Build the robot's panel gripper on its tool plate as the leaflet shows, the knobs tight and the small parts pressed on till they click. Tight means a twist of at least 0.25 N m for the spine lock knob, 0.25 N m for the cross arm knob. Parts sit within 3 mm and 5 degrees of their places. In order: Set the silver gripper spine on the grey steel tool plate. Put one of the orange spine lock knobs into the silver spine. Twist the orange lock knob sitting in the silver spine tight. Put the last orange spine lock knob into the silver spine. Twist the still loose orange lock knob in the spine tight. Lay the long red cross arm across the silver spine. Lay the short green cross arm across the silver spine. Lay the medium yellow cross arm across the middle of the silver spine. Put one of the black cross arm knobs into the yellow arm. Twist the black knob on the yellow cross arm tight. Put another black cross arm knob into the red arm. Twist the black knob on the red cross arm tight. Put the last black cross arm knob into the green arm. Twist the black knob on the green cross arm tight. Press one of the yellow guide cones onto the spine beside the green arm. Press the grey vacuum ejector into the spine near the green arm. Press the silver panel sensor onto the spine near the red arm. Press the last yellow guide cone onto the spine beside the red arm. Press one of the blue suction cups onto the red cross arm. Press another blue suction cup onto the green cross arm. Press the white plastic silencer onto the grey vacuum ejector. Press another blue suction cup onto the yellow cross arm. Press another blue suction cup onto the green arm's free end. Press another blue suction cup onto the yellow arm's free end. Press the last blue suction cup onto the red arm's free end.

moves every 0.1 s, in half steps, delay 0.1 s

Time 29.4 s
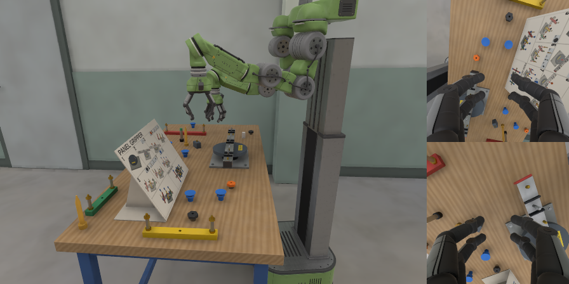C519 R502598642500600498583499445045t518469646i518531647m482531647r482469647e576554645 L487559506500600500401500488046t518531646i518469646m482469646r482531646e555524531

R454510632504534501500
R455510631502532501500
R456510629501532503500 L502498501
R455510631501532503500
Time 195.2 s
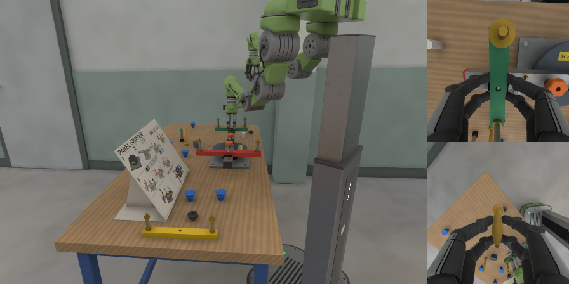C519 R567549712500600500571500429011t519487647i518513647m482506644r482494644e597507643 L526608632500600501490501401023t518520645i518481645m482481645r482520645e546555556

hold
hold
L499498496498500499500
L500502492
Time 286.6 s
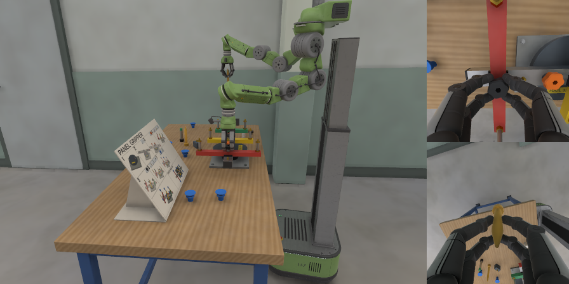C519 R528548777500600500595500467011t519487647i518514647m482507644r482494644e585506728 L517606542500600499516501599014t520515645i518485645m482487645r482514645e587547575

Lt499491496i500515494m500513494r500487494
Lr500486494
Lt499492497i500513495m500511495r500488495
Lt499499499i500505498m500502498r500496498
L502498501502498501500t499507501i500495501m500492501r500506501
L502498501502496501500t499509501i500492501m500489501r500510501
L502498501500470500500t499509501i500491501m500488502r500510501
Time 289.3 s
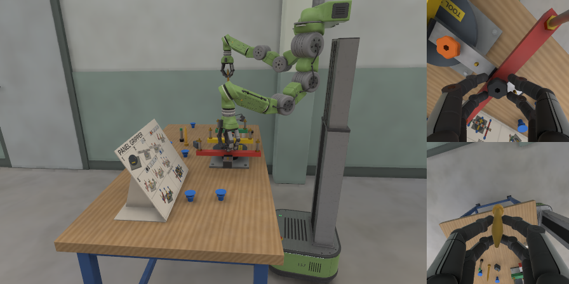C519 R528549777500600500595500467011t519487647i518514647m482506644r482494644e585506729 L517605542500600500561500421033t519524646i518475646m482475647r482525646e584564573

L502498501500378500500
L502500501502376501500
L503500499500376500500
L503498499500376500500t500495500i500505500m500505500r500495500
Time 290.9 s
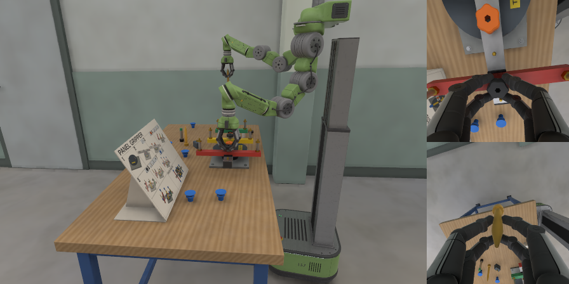C519 R528549777500600500595500467011t519487647i518514647m482506644r482494644e585506729 L517606542499600500593501463013t520514645i518485646m482486645r482514645e584567573

L503496499500626500500t499487494i500522490m500520491
L504496499499626502500i500521490m500519491r500480491
L504498499499626502500t498488495i500520491r500481492
L504498499500626500500m500518492
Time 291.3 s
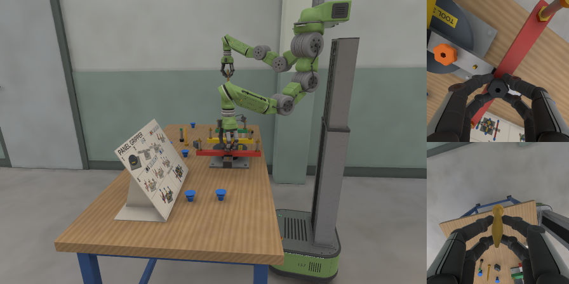C519 R528549777500600500595500467011t519487647i518514647m482506644r482494644e585506729 L516606542500600501529501404013t520514645i518485646m482486645r482514645e584564573

L503498499500626500500
L503498499500626500500r501482492
L503498499499626502500t499488495i501519492m501517492
L503498499499626502500
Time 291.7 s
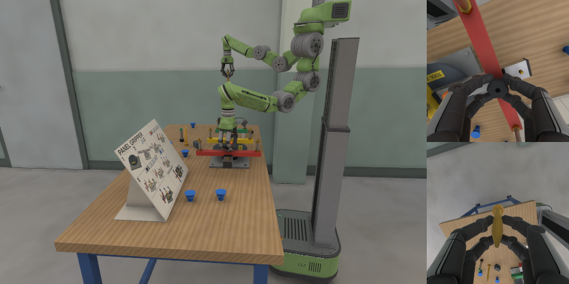C519 R528549777500600500595500467011t519487647i518514647m482506644r482494644e585506729 L517606542501600501444501417013t519514646i518485646m482486645r482515645e585560573

L503498499500626500500
L503498499500628500500
L503498499500626500500
L503498499499626502500t499489495i501518492m501517493r501483493
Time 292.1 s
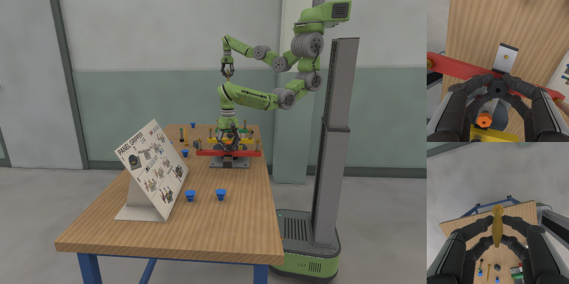C519 R528549777500600500595500467011t519487647i518514647m482506644r482494644e585506729 L517606542501600500400501493014t519514646i518485646m482486645r482515645e585556574

L503498499499626502500
L503498499500626500500
L503498499500626500500
L503498499502628501500
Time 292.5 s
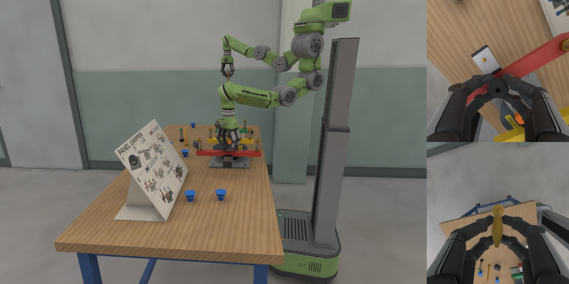C519 R528549777500600500595500467011t519487647i518514647m482506644r482494644e585506729 L517606542501600499432501573014t519515646i518485646m482486645r482515646e586553574

L503498499502626501500
L503498499500600500500t499488495i501519492m501517493r501482492
L503498499499552502500
hold
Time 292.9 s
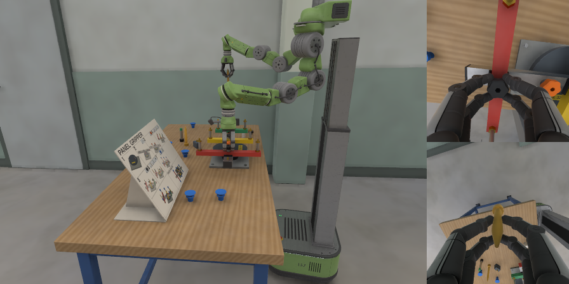C519 R528549777500600500595500467011t519487647i518514647m482506644r482494644e585506729 L517606542500600499513501599014t519515646i518485646m482486645r482515646e587549574

Lt499493497i501512495m501511496r501488496
Li501512495m501511496r501489496
Lt500496499i500506498m500506498r500494498
Lt500499500i500501500m500501500r500499500
L503498499500498500500t500501500i500499500m500499500r500501500
L503498499500496500500i500499500m500499500
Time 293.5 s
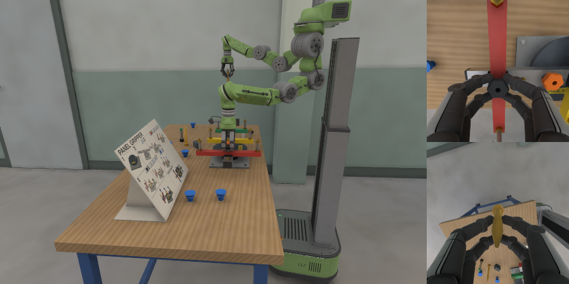C519 R528549777500600500595500467011t519487647i518514647m482506644r482494644e585506729 L517606542500600500515500599017t519516646i518483646m482484646r482516646e587549574

L503500499500468500500t500502499i500498499m500498499r500502499
L502500501500424500500t500502500i500498500m500497500r500502500
L502498501500392500500t499506500i500493500m500493500r500507500
L503498499500380500500t499507500i500492500m500492500r500508500
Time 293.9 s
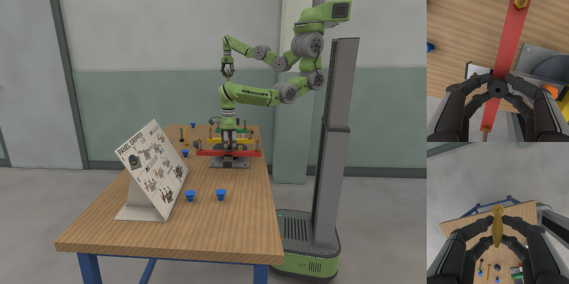C519 R528549777500600500595500467011t519487647i518514647m482506644r482494644e585506729 L517606542500600499470501595023t519520646i518480646m482481646r482519646e587551574

L503500499500376500500t499505500i500494500m500494500r500507500
L501500498500376500500i500498500m500497500r500503500
L502500501500378500500m500500501r500500501
L503498499500378500500
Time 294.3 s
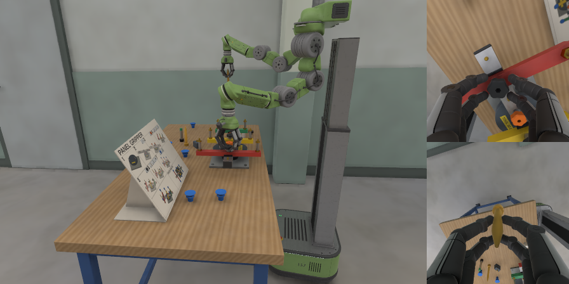C519 R528549777500600500595500467011t519487647i518514647m482506644r482494644e585506729 L517606542500600500412500547034t518525646i518475646m482475646r482525646e586554574

L503498499502378501500
L503498499502376501500
L503500499501378498500
L503500499501378498500
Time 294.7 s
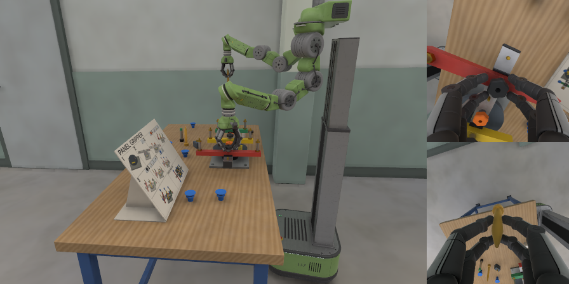C519 R528549777500600500595500467011t519487647i518514647m482506644r482494644e585506729 L517606542500600500407500463033t518525646i518475646m482476647r482524647e585558574

L500498500500378500500
L503500499500378500500
L503500499500378500500
L503500499500378500500
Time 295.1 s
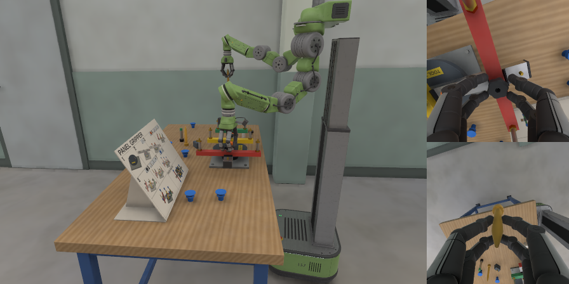C519 R528549777500600500595500467011t519487647i518514647m482506644r482494644e585506729 L517606542500600500468500405033t518525646i518475646m482476647r482524647e585562573

L502498501500376500500
L503498499502376501500
L503498499502376501500
L501500498500378500500
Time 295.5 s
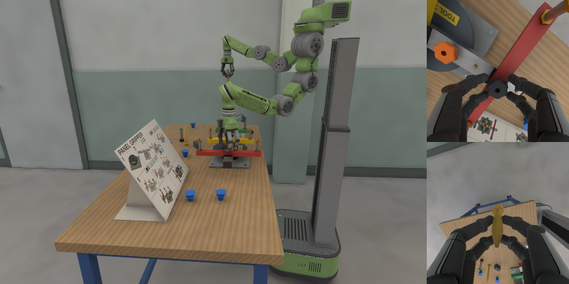C519 R528549777500600500595500467011t519487647i518514647m482506644r482494644e585506729 L517606542499600500553501415033t518525646i518475646m482476647r482524647e584565573

L503500499501378498500
L503498499500378500500
L502498501502378501500e494506498
L502500501502378501500e496500499
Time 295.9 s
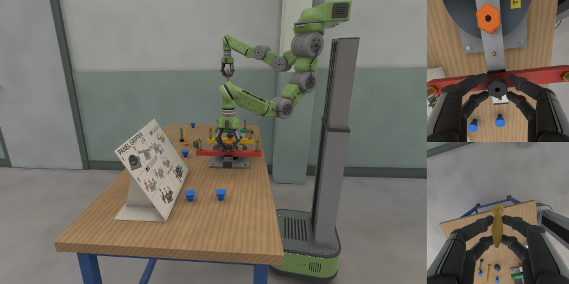C519 R528549777500600500595500467011t519487647i518514647m482506644r482494644e585506729 L517606542500600499599500486033t518525646i518475646m482476647r482524647e583568573

L503500499500378500500t500495501i500504501m500506500r500494500
L503498499500376500500t500490501i500510501m500512500r500488500
L503498499500396500500t500488500i500511500
L503498499500430500500t500494500i500506500m500506500r500494500
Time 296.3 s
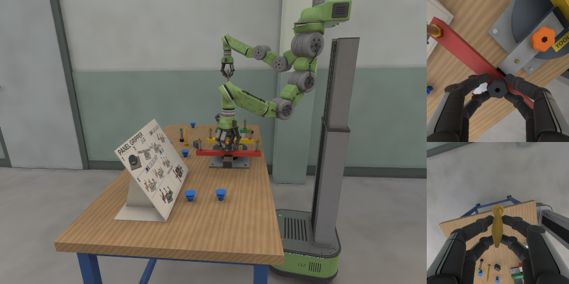C519 R528549777500600500595500467011t519487647i518514647m482506644r482494644e585506729 L517606542500600500575501566022t518519647i518480647m482482647r482518647e583569573

L503500499500488500500t500494497i500507497m500508497r500493497
L501500498500554500500t500485493i500521491m500521490r500479490
L503500499500600500500t500477488i500532483m500531482r500468482
L502498501500616500500i500531484m500529484r500470484
